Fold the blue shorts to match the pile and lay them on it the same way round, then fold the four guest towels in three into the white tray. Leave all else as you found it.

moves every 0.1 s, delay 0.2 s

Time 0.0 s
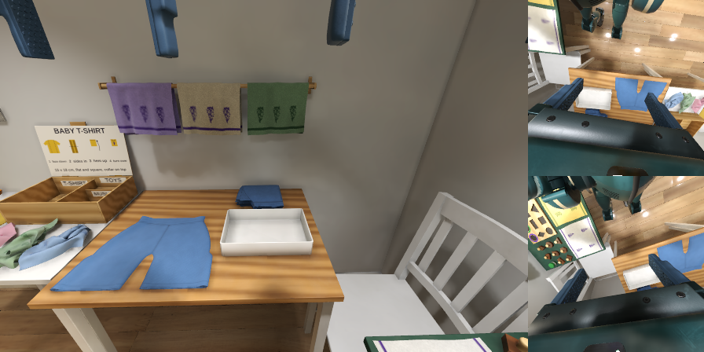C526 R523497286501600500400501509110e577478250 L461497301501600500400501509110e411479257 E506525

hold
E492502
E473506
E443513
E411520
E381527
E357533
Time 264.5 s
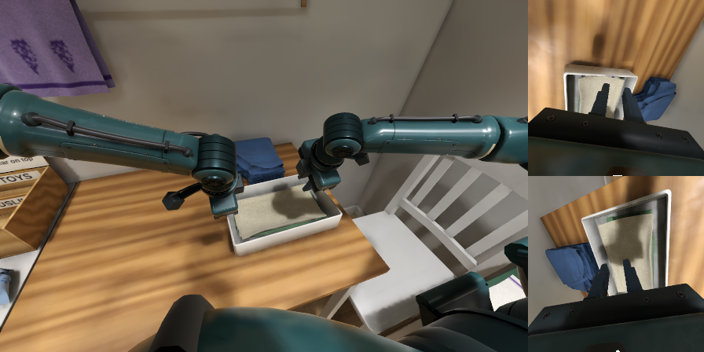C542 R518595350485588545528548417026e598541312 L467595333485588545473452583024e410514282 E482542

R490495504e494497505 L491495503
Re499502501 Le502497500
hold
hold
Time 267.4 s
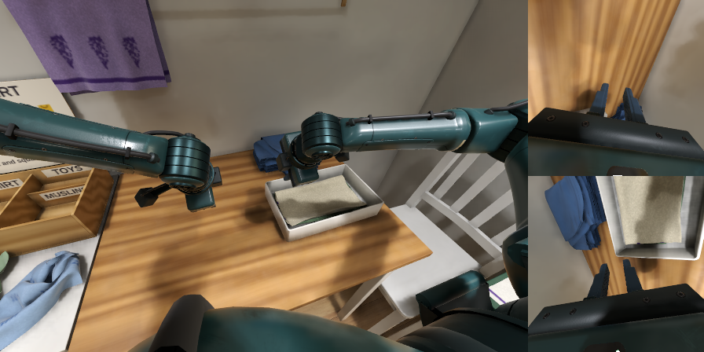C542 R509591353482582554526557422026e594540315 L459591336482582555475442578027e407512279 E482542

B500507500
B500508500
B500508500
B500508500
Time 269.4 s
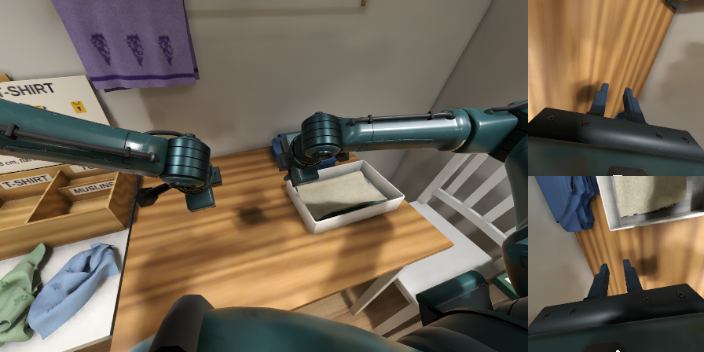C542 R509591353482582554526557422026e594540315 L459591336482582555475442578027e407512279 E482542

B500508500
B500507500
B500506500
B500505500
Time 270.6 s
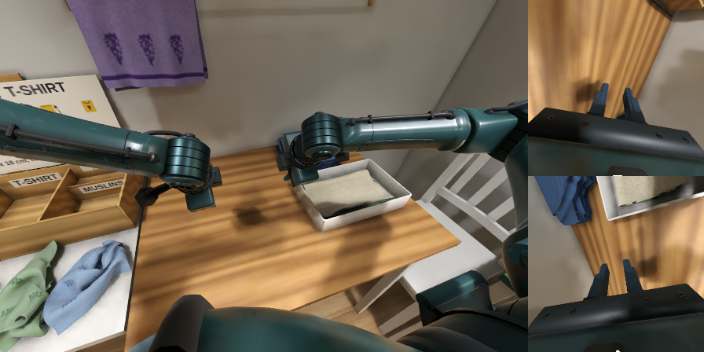C542 R509591353482582554526557422026e594540315 L459591336482582555475442578027e407512279 E482542

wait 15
R486495509508500503500 L487494509508500502500
R473489518515500505500 L474489518515500505500
R466486522519500506500 L466487521519500506500
R468486522519500506500 L468487521519500506500
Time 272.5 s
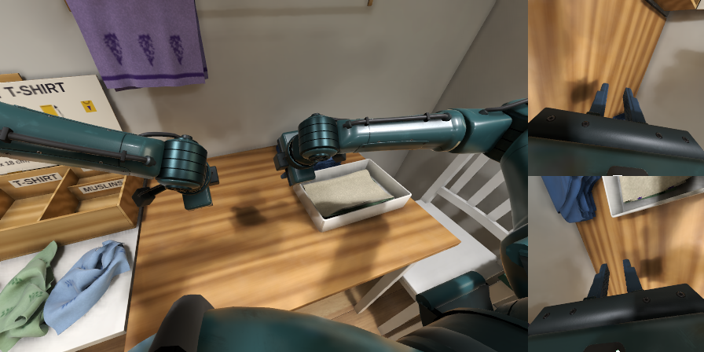C542 R504589356479575562524566429026e590540317 L453589340479575563477434571027e404511277 E482542

R469486521520500507500 L470486520519500506500
R470486520520500507500 L471485520519499506500
R472486519519500506500 L472486519519499506500e485514496
R473486518519500506500 L473486519519500506500e483519496
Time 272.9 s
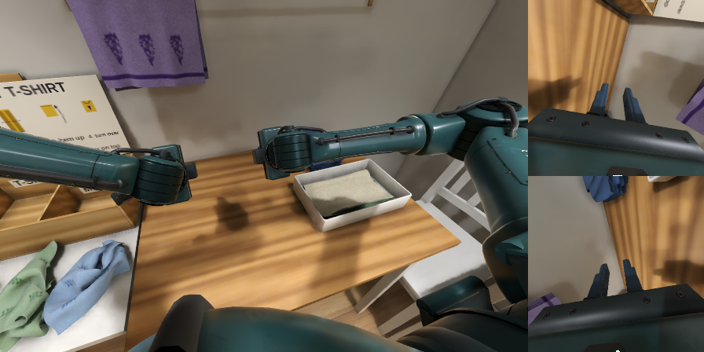C542 R492584364474556579518583447026e582543322 L442584347474556579483417553027e400512275 E482542

R474486518519500506500 L474486518519500506500e480525495
R475486517519499507500 L475485518520500506500e480531495
R477486516519499507500 L476486517520500506500e481531494
R478486516520500506500 L477486516519500506500e488524496
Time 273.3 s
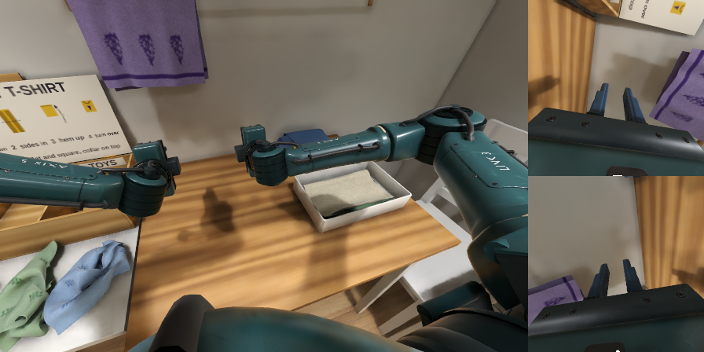C542 R480577373469527591508596474026e570548326 L429577356470527591491404525027e391523273 E482542

R479487515518500506500 L479486515518500506500e490521496
R480488514516500505500 L480487514517500506500e491521496
R481487514516500505500 L481488514516499505500e496519499
R481488514516500505500 L481487514516500505500e497519499
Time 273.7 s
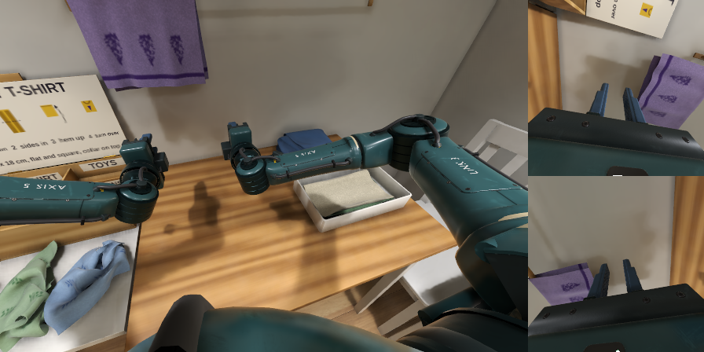C542 R471572379468500595500600500026e561553327 L420572362468500595500400500027e386533271 E482542

R483489513515500505500 L483487513515500505500e496520498
R483488512515500505500 L482488512515500505500
R484488511515500505500 L483489511515500505500
R485489511515500505500 L484490511515500505500
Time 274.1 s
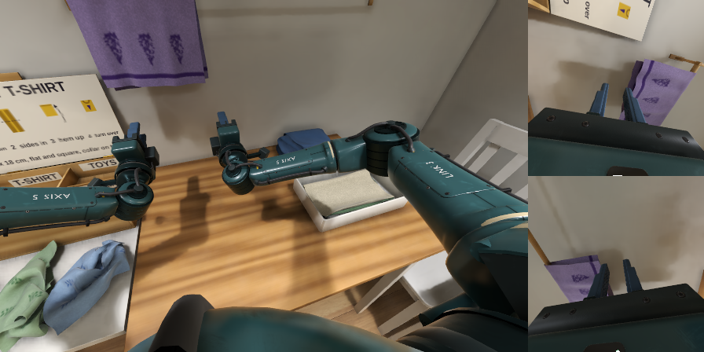C542 R463567385469476592492597522026e551557328 L412566368469476592508403478027e385540270 E482542

R485488511515500505500 L485489511515500505500
R486489510515500505500 L487490511515500505500
R487490509515500505500e472506495 L487490510515500505500
R488491509515500505500e468504494 L488490509515500505500
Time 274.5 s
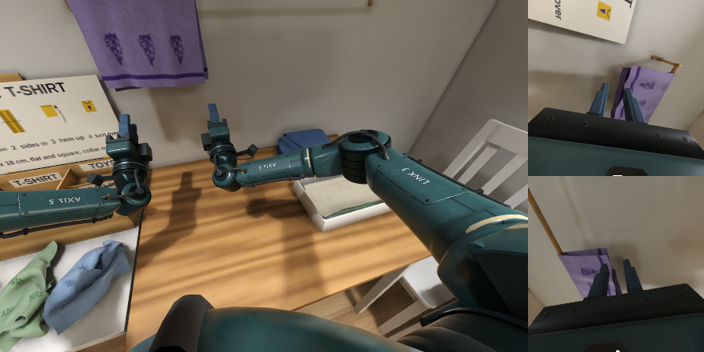C542 R457562390472455585486589543026e540560327 L406562372472455584515411457027e388545273 E482542

R488490508516500505500e466507491 L489491509515500505500
R490491507515500505500 L490492508514500504500
R495495505509500503500 L494495505509500503500
hold
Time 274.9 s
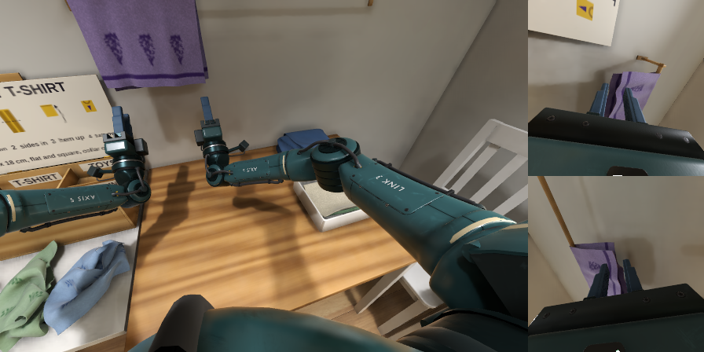C542 R452558393476435572479576562026e526563323 L401558376476436573520423439027e393551277 E482542

hold
hold
R500500500
hold
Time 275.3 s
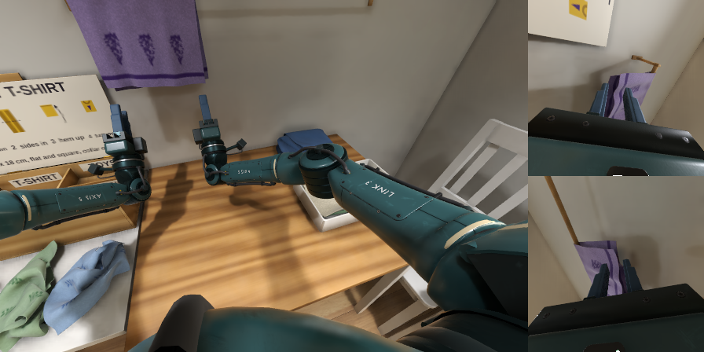C542 R451557393477433570479574564026e525564322 L401557376477433571521426437027e395552278 E482542

E509493
E532476
E561455
E582440
E582439
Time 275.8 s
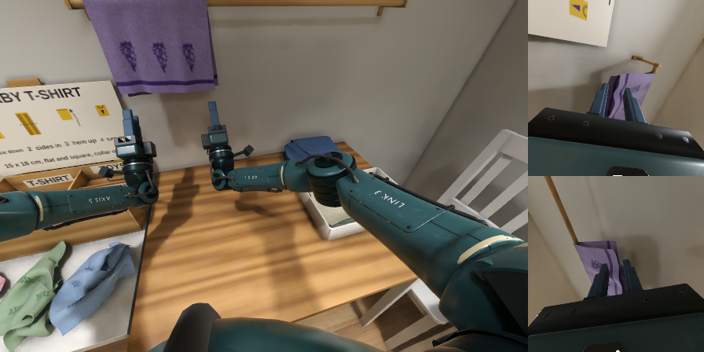C538 R468559396484433572485574565026e534565318 L416559385484433573515426435027e400554287 E488538

E560455
hold
hold
hold
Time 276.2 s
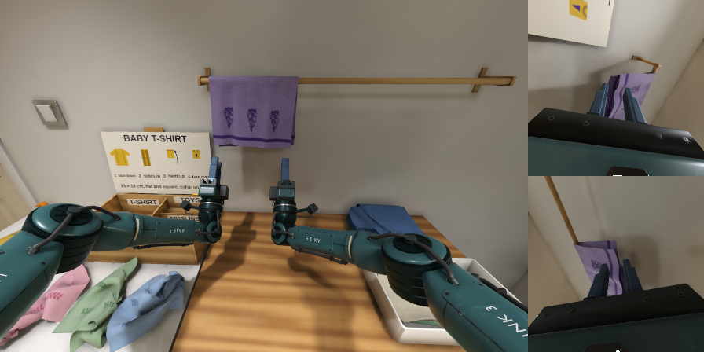C526 R517563396505433574504574567026e558570303 L464563400505433574496426433027e421559311 E504526

hold
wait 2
R504496505 L501495503501500500500
R507493509501500500500 L502489507502500500500
R509491510502500500500 L502487508
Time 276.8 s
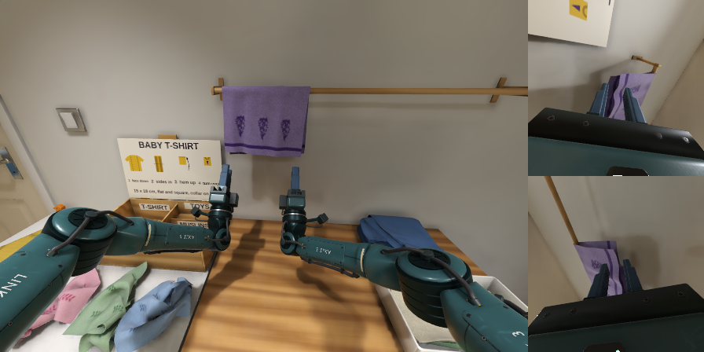C525 R520563397506433574505574567026e559570302 L466563401506433574495426433027e422559312 E505525

R507492509502499500500 L502488507502500500500
R507491509502500499500 L502489507502500499500
R505492507502500499500 L502490507e507497502
R504492505 L501492506501500500500e507495502
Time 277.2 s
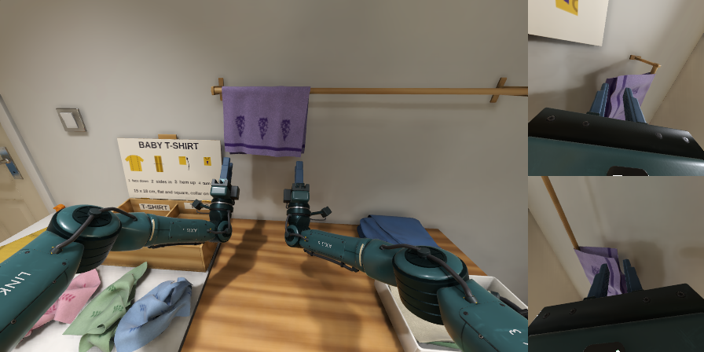C525 R524560401506431572505572569026e557569302 L467558404506431572495428431027e425558313 E505525

R502493503501500500500 L501492504502500500500
R502493503 L501493504
R500494502 L500494504
R500493501 L500495504
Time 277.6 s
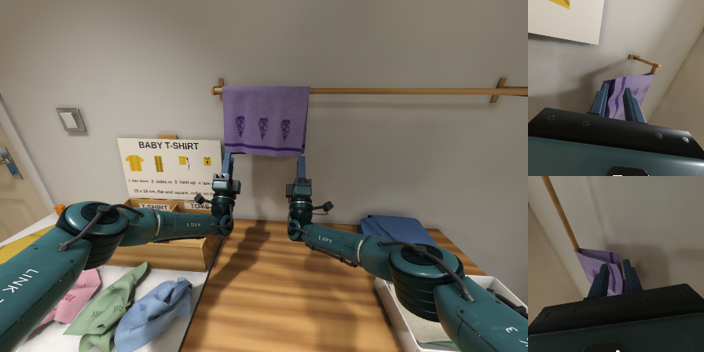C525 R525557402506430571506571570026e556568302 L468554406506429570494429429027e427557313 E505525

R500493500 L500495503
R501493500 L501496503
R501494500 L500496502
R500495500 L500498502
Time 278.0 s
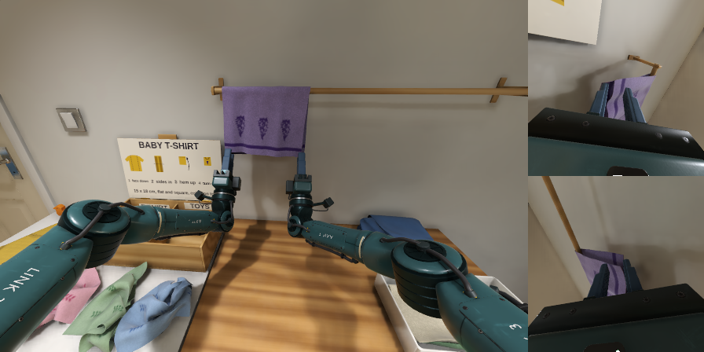C525 R525554403506430571506571570026e557567303 L468552407505429570494429429027e428556313 E505525

R499495500 L500498502
hold
hold
hold
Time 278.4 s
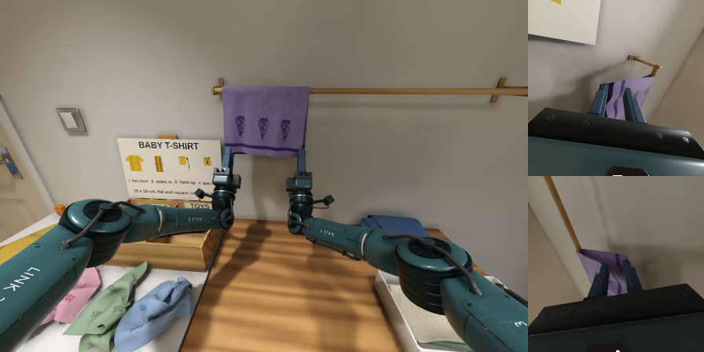C525 R525552403506430571506571570026e558565303 L468552408505429570494429429027e428556313 E505525

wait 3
R501500503 L500499501
R501499506 L500498502
R500499507 L500497503
R500500506 L500497503
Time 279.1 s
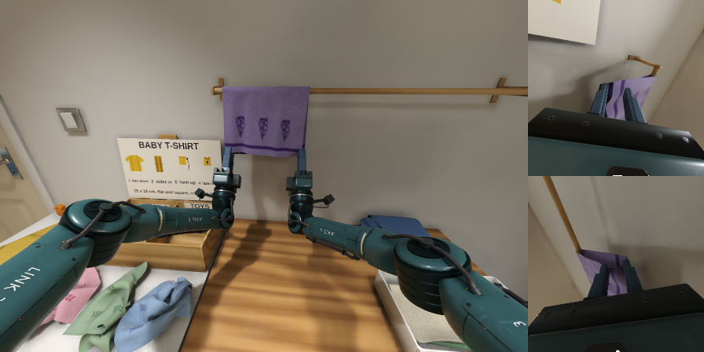C525 R525552404506429571506571570026e556566303 L468551409505429570494429429027e428556313 E505525

R500500505 L500497503
R500500504 L500497502
R499500503 L500497502
R498499503 L500497503
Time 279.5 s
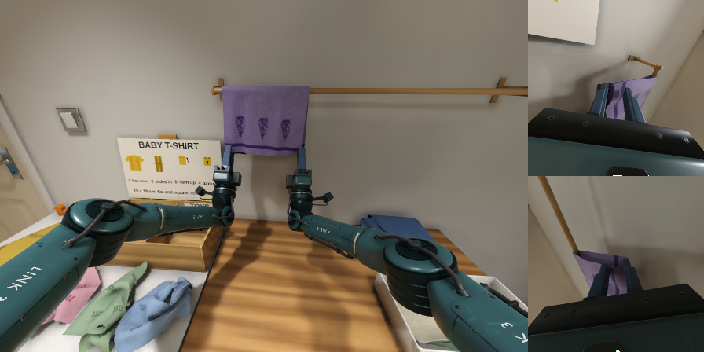C525 R525551406506429571506571570026e553566303 L468550410505429570494429429027e429556314 E505525

R496499503 L500498503
R495499503 L500498502
R493499502 L501498502
R493498502 L500498502
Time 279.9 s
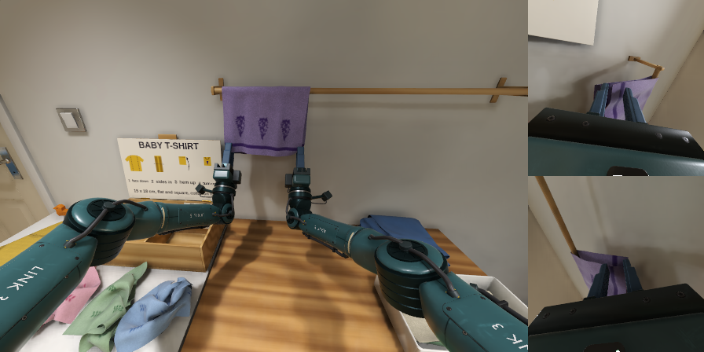C525 R524551407506429571506571570026e549567303 L468549411505429570494429429027e430555314 E505525

hold
R498499500 L500500501
hold
L501500500
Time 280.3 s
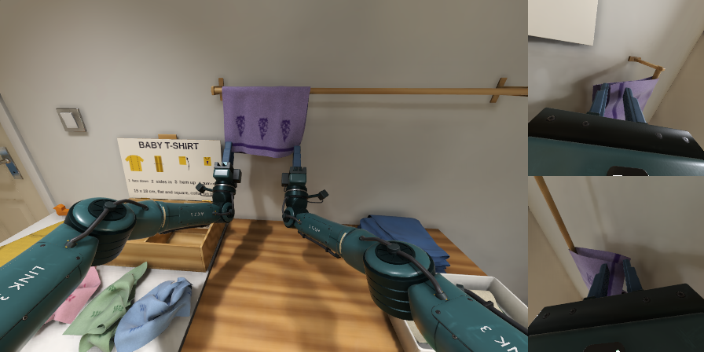C525 R522551408506430571506571570026e546567302 L468548411505429570494429429027e430555314 E505525

hold
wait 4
R503502496
R506504492
R507505491
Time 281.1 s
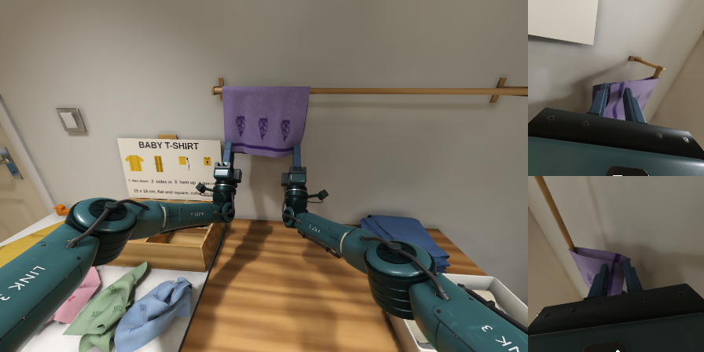C525 R522550408506430571506571570026e548567303 L468548411505429570494429429027e430555314 E505525

R505505491
R503505492
R503505494
R502506495
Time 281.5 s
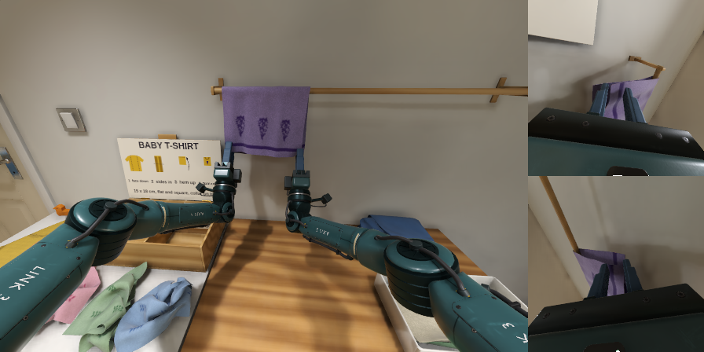C525 R524552404506430571506571570026e556566303 L468548411505429570494429429027e430555314 E505525

R502506495
R501506496
R501506497
hold
